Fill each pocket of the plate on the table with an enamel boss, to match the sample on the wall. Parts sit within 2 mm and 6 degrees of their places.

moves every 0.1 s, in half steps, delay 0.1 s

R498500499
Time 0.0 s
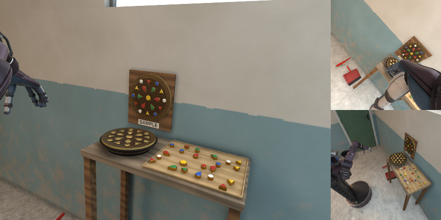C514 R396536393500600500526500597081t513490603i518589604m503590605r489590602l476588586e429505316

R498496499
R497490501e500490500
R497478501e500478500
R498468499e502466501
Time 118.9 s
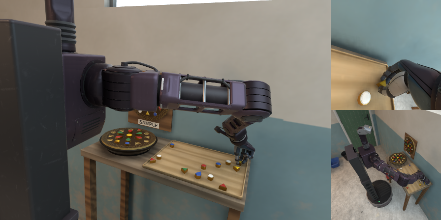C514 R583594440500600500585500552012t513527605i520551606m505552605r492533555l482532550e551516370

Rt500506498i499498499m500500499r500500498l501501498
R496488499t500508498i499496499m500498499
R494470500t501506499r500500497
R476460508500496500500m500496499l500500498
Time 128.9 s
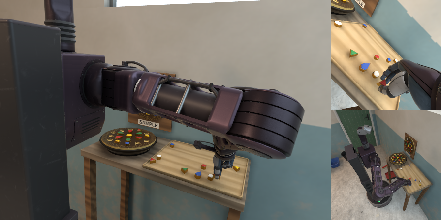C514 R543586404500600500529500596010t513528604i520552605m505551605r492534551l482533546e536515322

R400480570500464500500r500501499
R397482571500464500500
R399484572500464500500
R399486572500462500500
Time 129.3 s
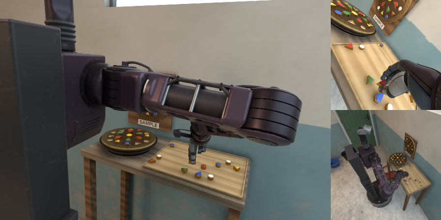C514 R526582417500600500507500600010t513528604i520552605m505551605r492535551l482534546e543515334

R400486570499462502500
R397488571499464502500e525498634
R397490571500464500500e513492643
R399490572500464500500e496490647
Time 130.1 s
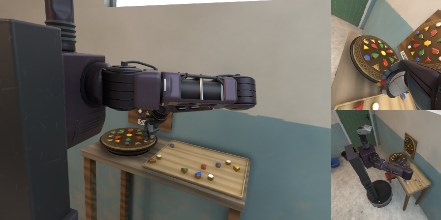C514 R484578447500600500456500590010t513528604i520552605m505551605r492535550l482534546e548514390

R453510531500482500500
R472512517502490501500
R487514506
R496510500
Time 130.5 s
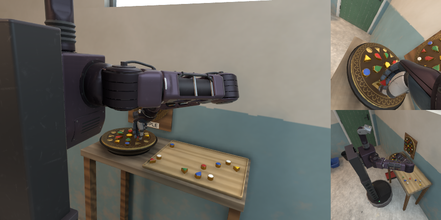C514 R474580455500600500444500583010t513528604i520552605m505551605r492535550l482534546e542515403

R498506499
R498502499
hold
hold
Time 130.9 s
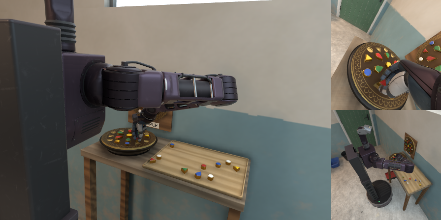C514 R474582455500600500444500583010t513528604i520552605m505551605r492535550l482534546e542516403

hold
hold
R499500497
Rt501505499i499497500
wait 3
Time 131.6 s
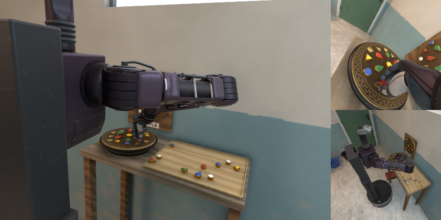C514 R474582454500600500444500583010t513528604i520552605m505551605r492535550l482534546e542516403

R496504499500498500500
R497510497500496500500
R499514497
R498512499
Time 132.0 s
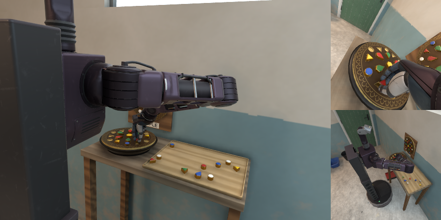C514 R474583454500600500443500582010t513528605i520552606m505551605r492535550l482534546e542517403

hold
hold
hold
Rt500502499i499498499m500499499
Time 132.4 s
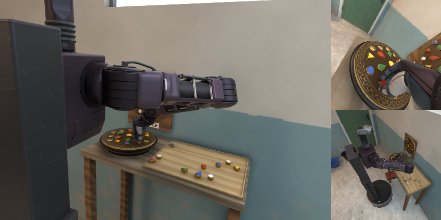C514 R474584454500600500443500582010t513529604i520552606m505551605r492535550l482534546e542518403

R498500499500502500500t501500500i500499500m500499500
Rt500498500i500502500m500502500
R498498499t500496500i500504500m500504500
R499484497t500489500i500511500m500511500r500500501l500500501
R502470494t500489500i500511500m500511500r500500502l500499502
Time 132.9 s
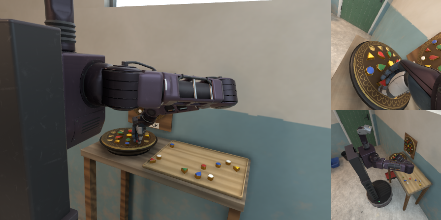C514 R474584454500600500443500582016t513526604i520555606m505554605r492535550l482534546e542517403

R518470477500504500500t500493500i500505500m500506500
R536480456500512500500r500500502l500499502
R553500437498518499500e533498414
R560516429498520499500r500500502l500500502
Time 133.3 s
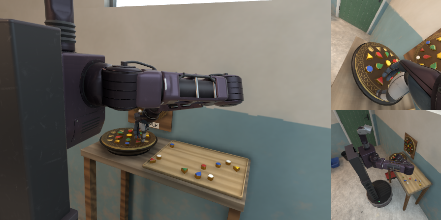C514 R479579448500600501448499585032t513517604i520562606m505562605r492535553l482532548e547515391

R556530434500520500500i500499500
R544536447500516500500
R528536466498510499500r500499501
R514532482498506499500
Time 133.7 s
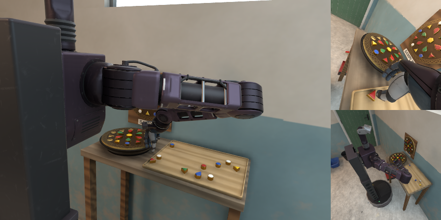C514 R490585435500600500459499591032t513517604i520561606m505562605r492535554l482533550e550519374

R504522495
R500514500
hold
R497502501
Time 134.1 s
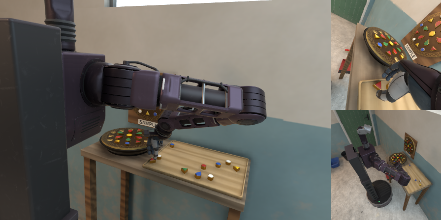C514 R491589434500600500461500592032t513517604i520561606m505562605r492534555l482533550e550521374

hold
hold
R498510499t500505500i500495500m500495500
R498520499
R498518499t500505500m500495500
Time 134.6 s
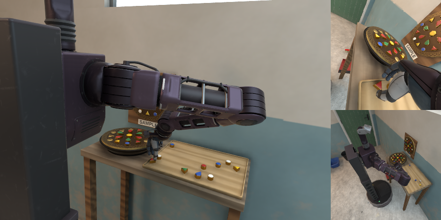C514 R491591434500600500461500592027t513519605i520559606m505559605r492534555l482533550e550522374

R500510500t500504499i499497499m500498499
R504504495t500499500i500499500m501500500
R510502491t499500500m501500500
R510502491
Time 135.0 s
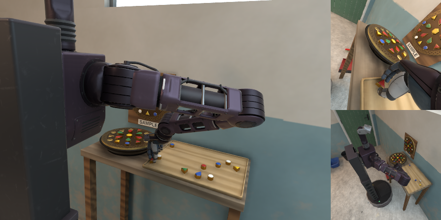C514 R492593433500600500461500592020t513523604i520556605m505556605r492534555l482533550e550522374

R505504493t500501500m500499500
R501506498
hold
hold
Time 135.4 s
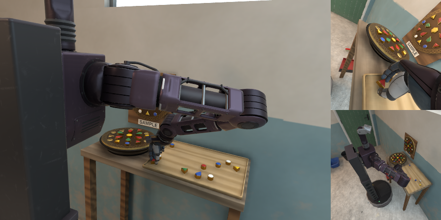C514 R494594432500600500461500592021t513523604i520556606m506556605r492534555l482533550e550522372

R498500499
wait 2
Rt500504500i500494499m500495500
hold
Rt500504500i500494500m500495500
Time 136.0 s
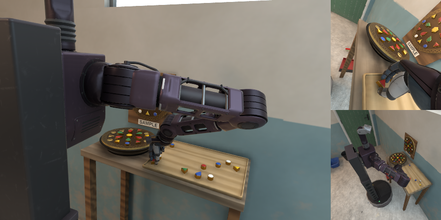C514 R494594432500600500461500592014t513525604i520552605m506552605r492534555l482533550e550522372

Rt500502500i499500500m500497500
Rt500504499i499499499m500499499
Ri499499499r500500498l500501498
R497490501t500505498i500497499m500498499l501500498
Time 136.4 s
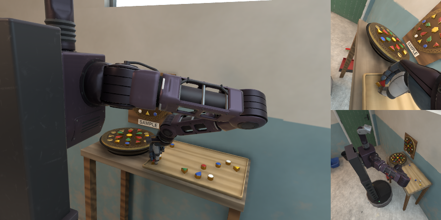C514 R494594432500600500461500592013t513526604i520552605m506551605r492534555l482533549e550522372

R497474501t500504499r500500497l501500498
R489456506500498500500l500501498
R471444519500496500500i499497500l500501499
R448442535500494500500r499501499l500501499e496476565
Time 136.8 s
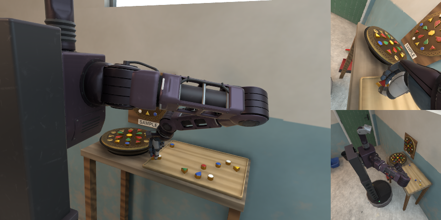C514 R491586434500600500460500591012t512527604i520551605m506550605r492534552l482534547e550519373

R424450552500492500500
R411460564501492498500
R403468567500490500500
R403476567500490500500
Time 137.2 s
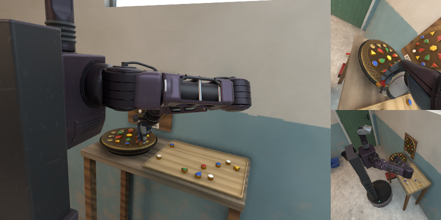C514 R475577446500600500454500589012t512526604i520551606m506550605r491535551l482534546e545516397

R401482567500490500500e435490618
R403490567502492501500e426490608
R403496567502490501500e422496594
R407504562502490501500t502505499i499496499r500500499
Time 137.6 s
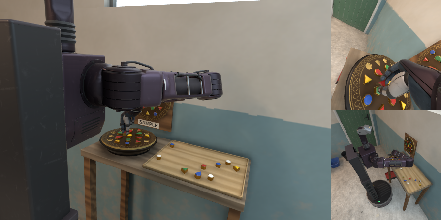C514 R455575460500600500448501586012t512526604i520551606m506550605r491535551l482534546e530515421

R415510557502492501500l500500499
R436518542502494501500
R459522527t501505499
R482524514
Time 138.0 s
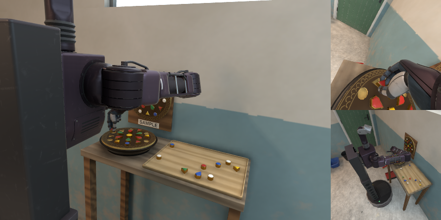C514 R441578469500600500444500583011t513527604i520551606m506550605r491534550l482534546e517518431

R494520504
R498512499
R499506497
R498502499
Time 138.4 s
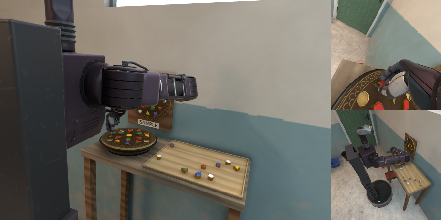C514 R441581470500600500444500583011t513527604i520551606m506550605r491534550l482534546e517521431

hold
hold
R498502499500488500500
R499506502500478500500
R499510502500482500500
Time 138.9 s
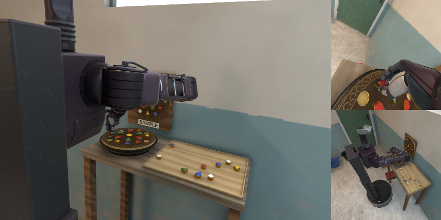C514 R440582470500600500442500581011t513527604i520551606m506550605r491534550l482534546e517520431

R498510499t499505498
R497510497
R498508499
hold
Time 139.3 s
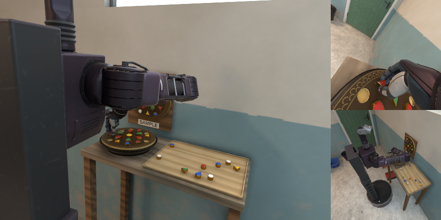C514 R440584470499600500436499577011t512527604i520551606m506550605r491534550l482534546e517521431

Rt501503500
hold
hold
Rt501502499i500498499m500499500
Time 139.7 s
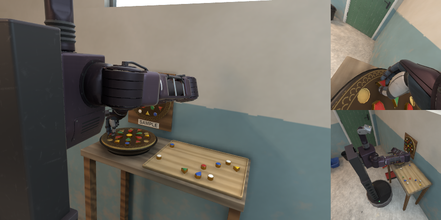C514 R440584470499600500436499577011t512527604i520551606m506550605r491534550l482534546e517521431

R499502497499498497500t500500499i500501500m500501500
Rt500498500i500502500m500502500
R499498497500498500500t500496500i500504500m500504500
R505484498500500500500t500491500i500511500m500510500r500500501l500500501e505484498
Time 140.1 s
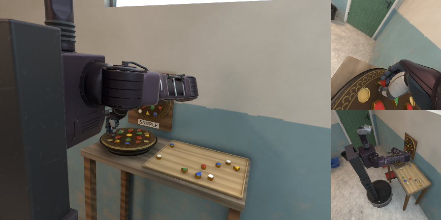C514 R441584470500600500435500576014t512526604i520553606m506552605r491534550l482534546e517521431

R516470493500502500500t500493500i500511499m500512500r500499502l500499502e516470491
R545472483i500507499m500508500r500499503l501499503e541472471
R579484475i500501500m500502500e565474448
R606492466500498500500t501499500r500500502l501499502
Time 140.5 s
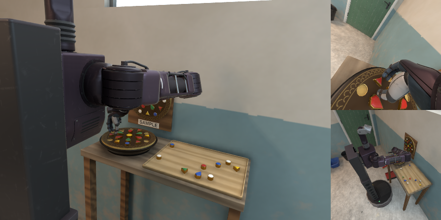C514 R445580469500600500436500576032t512519604i520563605m506563605r491534552l482533547e521516428

R623496460r500500502l500500502
R630498458i500499500
R630500458498498499500
R630502458e555468393
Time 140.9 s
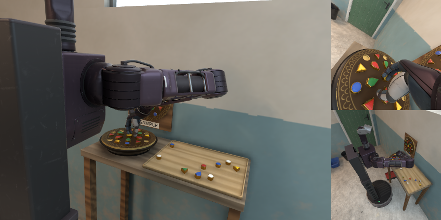C514 R470579461500600501435499576031t513518604i520562605m506562605r492533555l482533550e538512410

R629504460e545484391
R629504460500498500500e539500384
R630504458e528512389
R630506458e517518397
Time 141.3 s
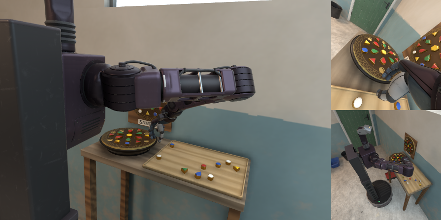C514 R500580451499600501434499575031t513518604i520562605m506562605r492533555l482533550e550509381

R629508460499498497500e510520414
R629508460499496497500e504520429
R629506460e500512444
R630510458
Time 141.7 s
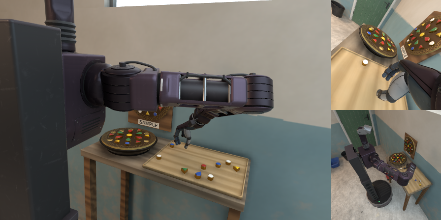C514 R528581443500600500433499574031t513518604i520562605m506562605r492533555l482533550e551513365

R631510461500498500500
R631514461
R627514461499496497500
R614516465
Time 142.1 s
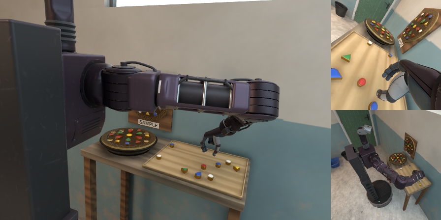C514 R555584434499600501432499574031t513518604i520562605m506562605r492533555l482533550e551516363

R597516471
R570518480e499508540
R546518488
R521514495
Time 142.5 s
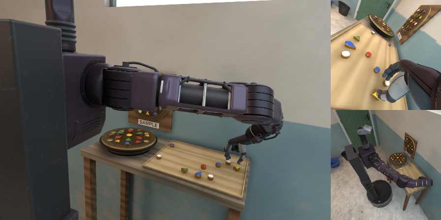C514 R574587428499600500431499573031t513518604i520562605m506562605r492533555l482533550e551518370

R505512498
R498506499
hold
hold
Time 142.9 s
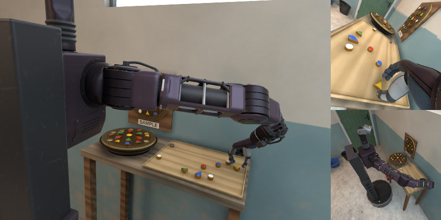C514 R576590428500600500431500573031t513518604i520562605m506562605r492533555l482533550e550519371

hold
hold
R496498500
hold
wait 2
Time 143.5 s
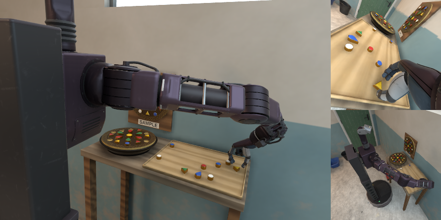C514 R576590428500600500431500573031t513518604i520562605m506562605r492533555l482533550e550519371

R497510501t500501500i500499500m500499500
R497522501500502500500t500504500i500497500m500498500r500501498l500500498
R497522501t500501500i500499500m500499500r500501500l501500500
R498514499t500504500i500497500m500498500r500500499l500500499
